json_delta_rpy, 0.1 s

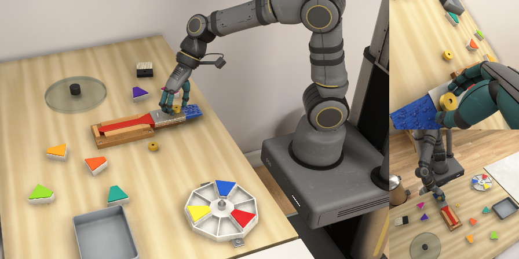R 400 -175 49, -1 0 -100, 91 41 -1, 37, tips 12 14 105, 18 64 105, 4 64 105. Base. Camera 733 853 843, -27 -73 -63, -94 35 0

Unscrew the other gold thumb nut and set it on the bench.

{"arm": {"position": {"x": 0.6, "y": 0.1, "z": 0.4}, "rotation": {"roll": 0.3, "pitch": -0.1, "yaw": -7.6}, "grip": 0.47}}
